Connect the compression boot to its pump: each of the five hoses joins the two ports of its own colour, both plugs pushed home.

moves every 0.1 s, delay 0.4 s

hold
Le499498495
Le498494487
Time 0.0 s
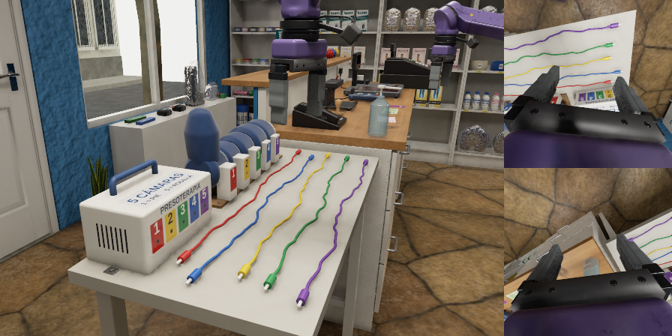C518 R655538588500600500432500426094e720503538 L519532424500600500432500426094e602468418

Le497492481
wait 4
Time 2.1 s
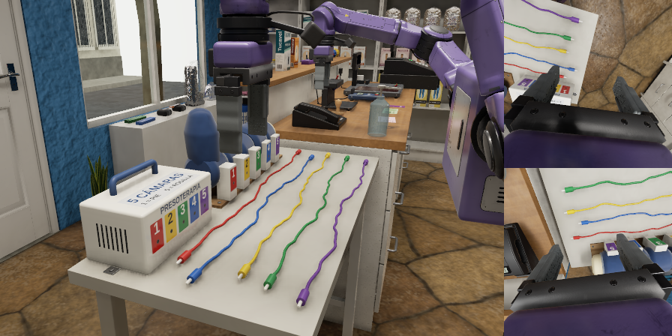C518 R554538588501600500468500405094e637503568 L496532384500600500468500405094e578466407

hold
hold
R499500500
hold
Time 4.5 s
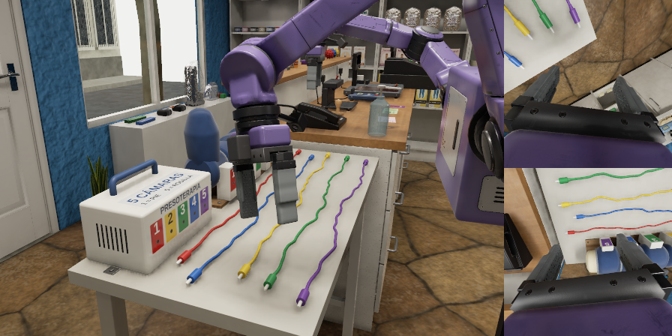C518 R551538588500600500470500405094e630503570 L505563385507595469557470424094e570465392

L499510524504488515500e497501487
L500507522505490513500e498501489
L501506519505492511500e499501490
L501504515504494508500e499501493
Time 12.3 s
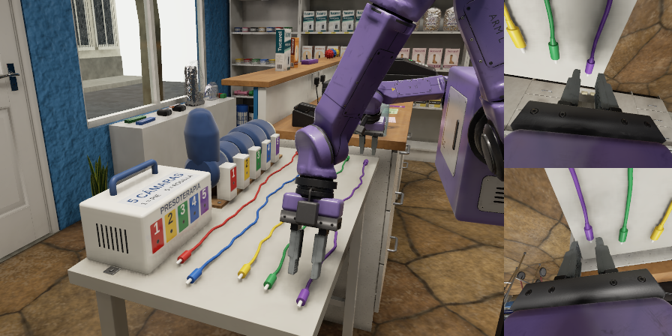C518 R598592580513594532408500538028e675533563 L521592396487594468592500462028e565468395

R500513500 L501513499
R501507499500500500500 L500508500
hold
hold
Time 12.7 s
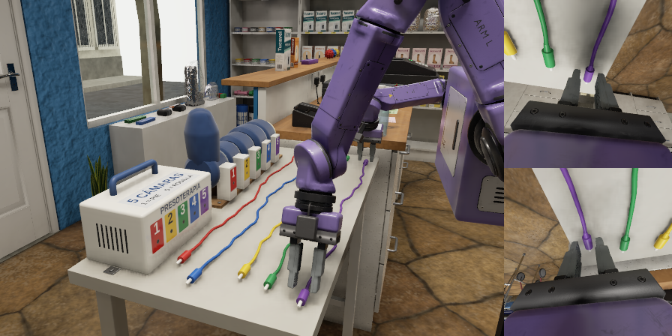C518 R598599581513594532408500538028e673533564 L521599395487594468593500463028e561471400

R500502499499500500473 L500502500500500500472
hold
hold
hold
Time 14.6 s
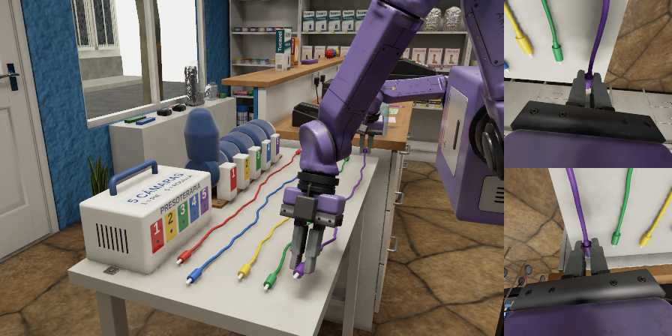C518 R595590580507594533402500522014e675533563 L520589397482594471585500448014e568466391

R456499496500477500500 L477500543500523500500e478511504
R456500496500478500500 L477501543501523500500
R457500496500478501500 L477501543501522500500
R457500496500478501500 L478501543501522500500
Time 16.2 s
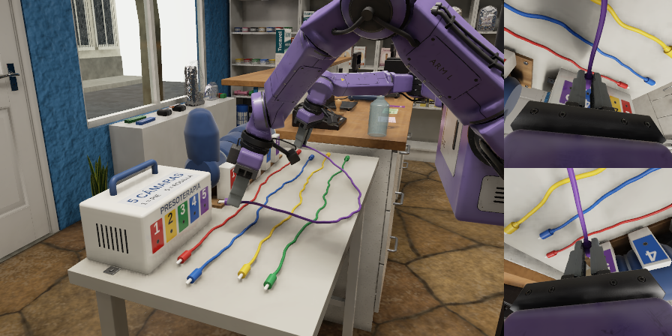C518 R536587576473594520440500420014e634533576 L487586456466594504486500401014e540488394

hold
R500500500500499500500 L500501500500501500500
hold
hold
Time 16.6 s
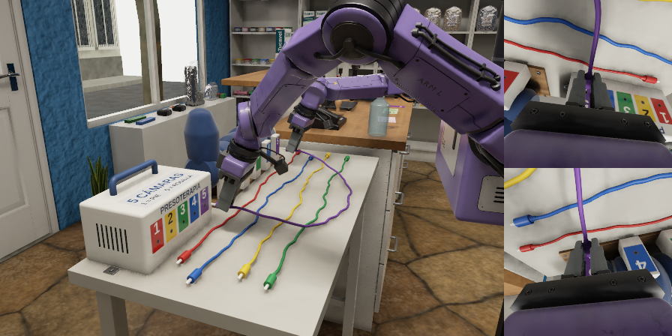C518 R532590577469594514458500409014e632534576 L483590460468594512465500406014e536493392

R498500502 L497500497
R495500505 L495500495
R493500506 L493500496
R493499504 L493500499
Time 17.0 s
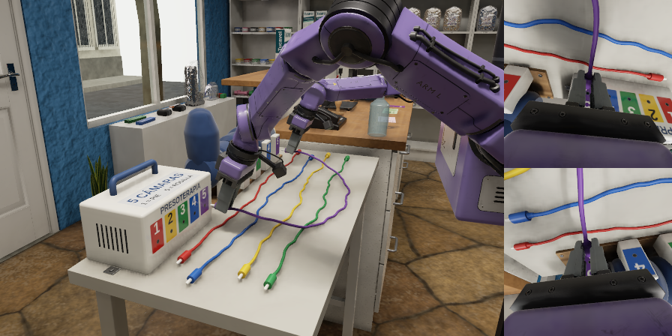C518 R531591577469594513462500407014e632534576 L483591460468594513462500408014e535494392

R493499504 L492500502
R492499503 L491499503
R491500504 L490499504
R490500504 L490500504
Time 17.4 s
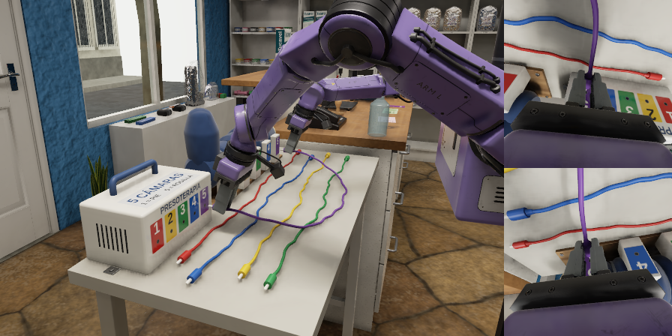C518 R530591578469594513462500408014e631534576 L481591459468594513462500408014e535494391

R491500503501500501500 L491500503500500500500
hold
hold
hold
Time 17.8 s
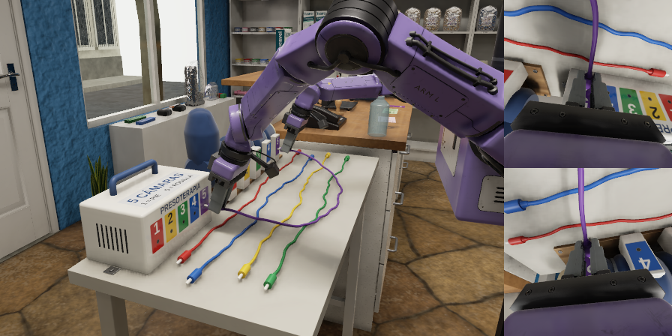C518 R527591580469594512462500408014e627534576 L478591460469594513462500408014e534496392

R490501504 L489501504e496507501
R484502507 L483502506
R481503508e486495498 L480503508e496509503
R480503509e488493498 L479504508e496509505
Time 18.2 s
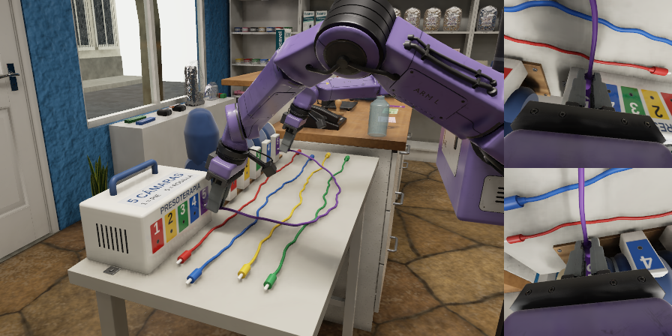C518 R526591580469594513461500408014e627534576 L477591460469594513462500408014e533497392

R480503508 L479504508
hold
hold
hold
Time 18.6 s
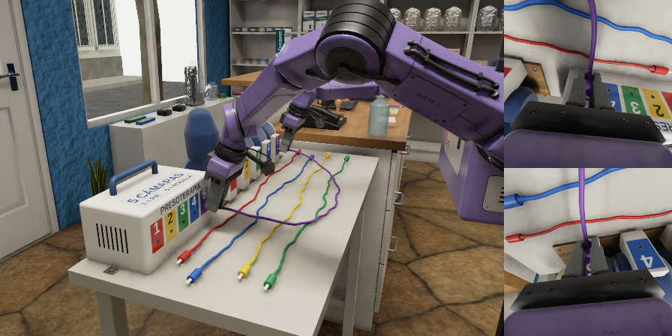C518 R526591580471595512461500408014e624534575 L477591460471595512461500408014e532500393

R490501504 L489502504
R495500502 L495501501
R499500500 L499501499
R502500498 L502500498
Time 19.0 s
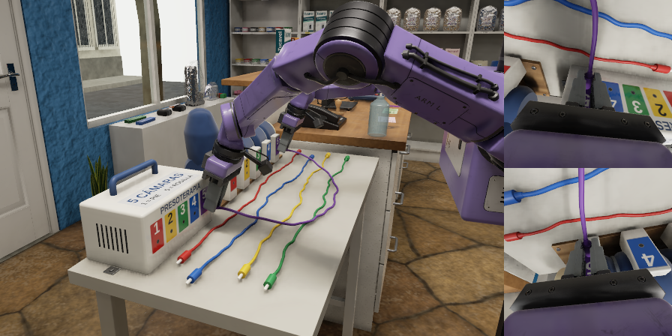C518 R525591581471595512461500408014e622532575 L476591461471595512462500408014e531501393

R502500498 L502500498
hold
hold
L501499499 B500500500
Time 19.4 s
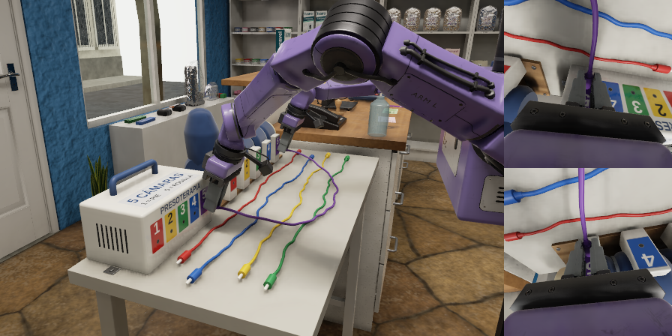C518 R525591581470594513462500408014e625532575 L476591461470594513462500408014e532499392

hold
hold
hold
hold
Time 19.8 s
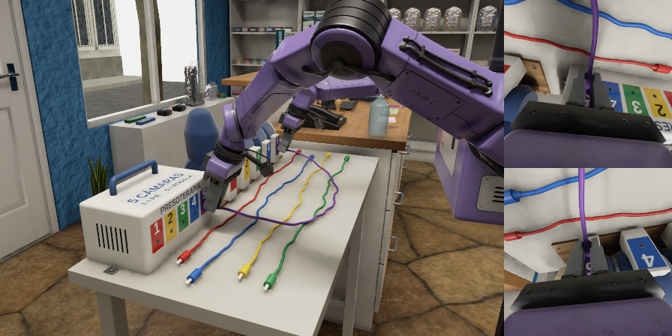C518 R525591581468594514462500408014e626532576 L476591461468594513462500408014e533497392

hold
hold
hold
R502500498499500500514 L501499499500500500514
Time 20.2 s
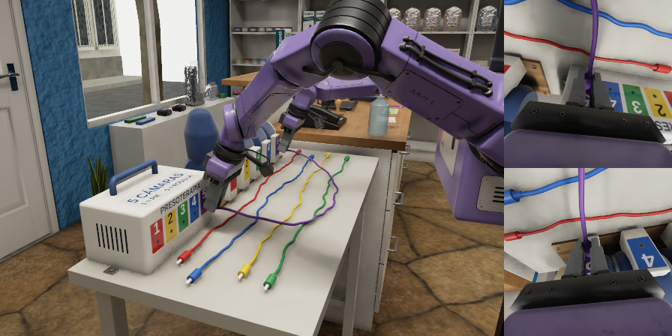C518 R525591581468594514462500408014e626532576 L476591461469594513462500408014e533497392

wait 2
L500500500
hold
R501497500 L501498500
R503492499 L504493498
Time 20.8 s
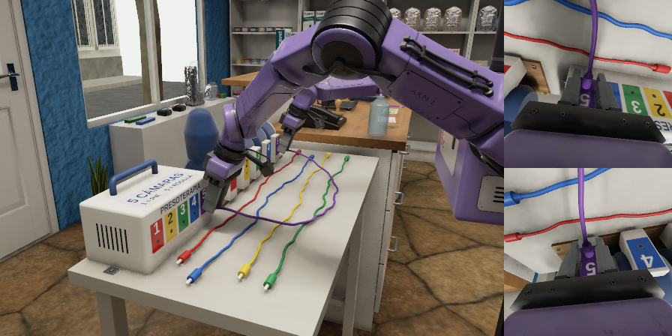C518 R525591580468594513462500408028e626532576 L476590461468594513462500408028e533497392

R506485498500503500500 L507486495500497500500
R509480498500508500500 L508480493500492500500
R514477500500514500500 L510477489500486500500
R520478501500518500500 L513477484500482500500
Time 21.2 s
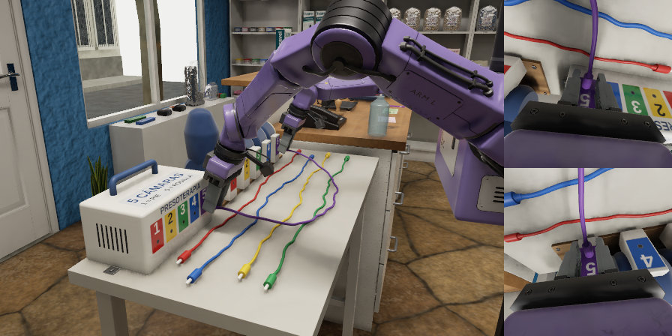C518 R525591580468594513462500408028e627532576 L476590461469594513462500408028e533497392

R526481504500521500500 L516481477500479500500
R530487505500522500500 L517487472500478500500e519477495
R533493507500522499500 L517493469499477500500e518480495
R533498508500522499500 L517498467499477499500e517482496
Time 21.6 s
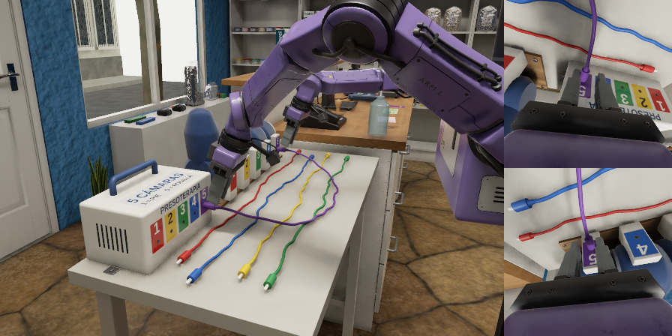C518 R529584580470594516452500412028e629531576 L479583458467594510472500404028e536492391

R534500508500522499500 L516501467499477499500
R534502508500522500500 L517502467500478499500
R535502508500522500500 L517502467500478500500
R535502508500522500500 L517501467500478500500
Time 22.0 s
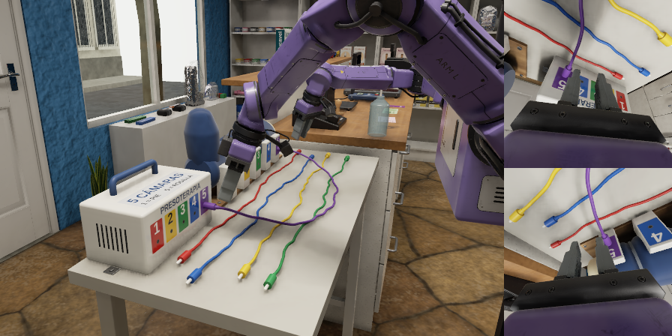C518 R540579582475594524430499428028e636530576 L485579448465594501499500400028e543483389

R535501508500522499500 L517502467499477500500e516488500
R534502508500522499500 L517502467499477500500
R534503508500522499500 L517502467499478500500
R534503508500522500500 L517502467500478500500
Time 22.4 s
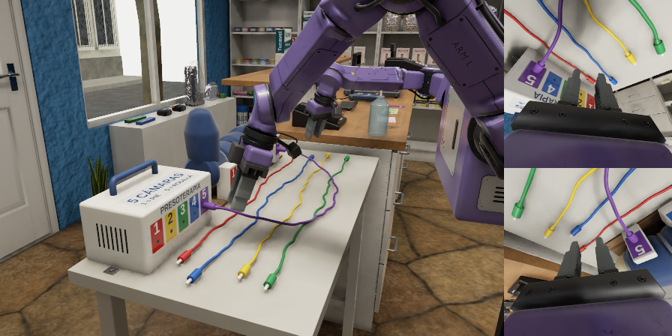C518 R554580585483594530412499453028e647532575 L492580435467594490530501405028e551475389

R535505507500522500500 L518504468500478500500
R534508507500522500500 L518507469500477500500
R532513506500522499500 L516512470499477499500e505497505
R529517506500522499500 L515517472500477499500e500500507
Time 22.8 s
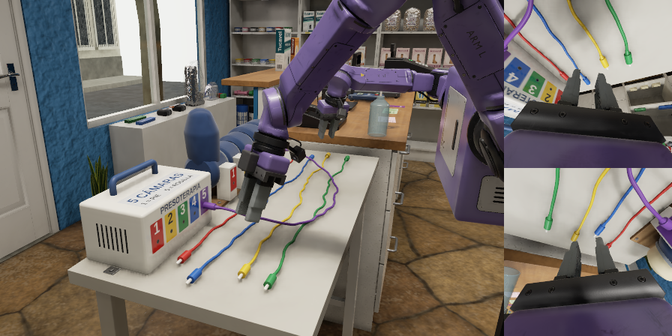C518 R564580588491594533403500476028e652533573 L497580424471594482552500415028e556473389

R524520505500522499500 L513521477500478499500e495503511
R518520503500522500500 L511522483500478500500e494505516
R513518502500521500500 L508519489499480500500e492507516
R508515501500518500500 L505515493499482500500
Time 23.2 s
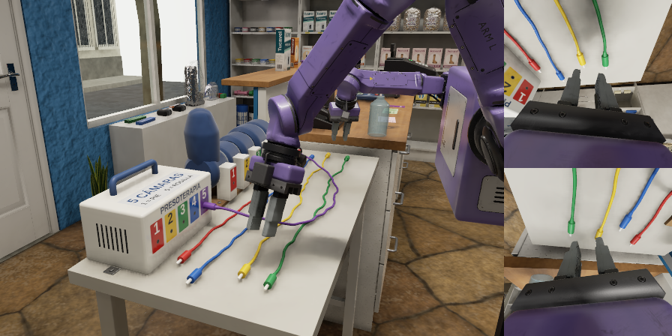C518 R577584590500594534400500503028e659535571 L504583413477594475574500433028e560470391

R505510500500512500500 L503509496500488500500
hold
hold
hold
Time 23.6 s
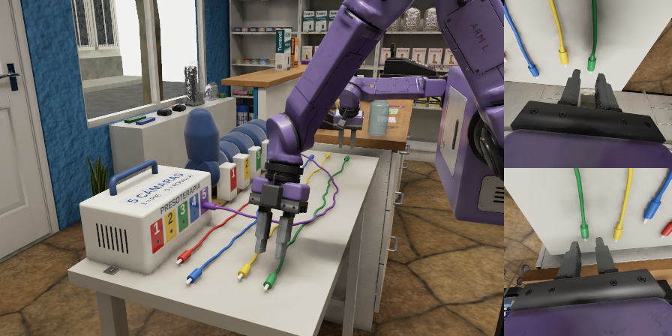C518 R583591592510594533404500529028e662536570 L507591407485594470589500455028e558471395

L500500500
hold
hold
R500508501 L500509499
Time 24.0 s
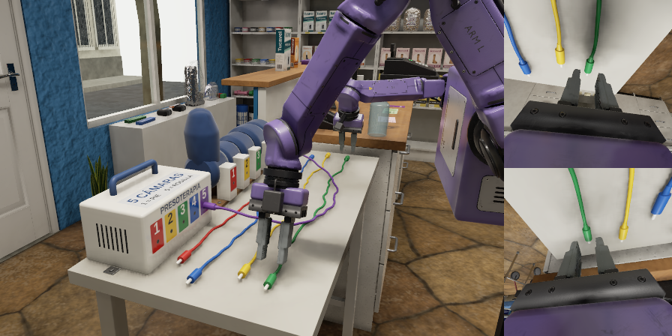C518 R584592591512594532407500537028e661536570 L508592407487594469593500462028e557473397

R500516501500501500500 L500517498500499500500
R500522502 L500523498
R499521501 L499521499
R500517501 L499517500
